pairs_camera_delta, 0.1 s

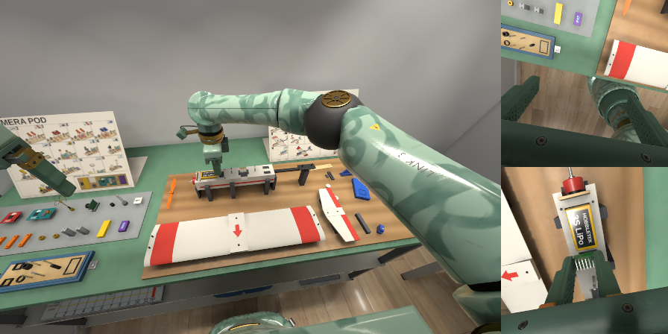R -111 4 562, -1 70 71, -14 -70 69, 25. L -379 43 283, 0 69 72, 99 -10 10, 110. Base. Head -8 46. Camera 564, 0 -69 -72

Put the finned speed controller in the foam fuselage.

R: position x=+2 y=+1 z=+3 rotation rx=-0.1 ry=+0.0 rz=-0.1 grip=-25 | L: position x=+0 y=+0 z=+0 | base forward=+0 left=+0 turn_left=+0.0
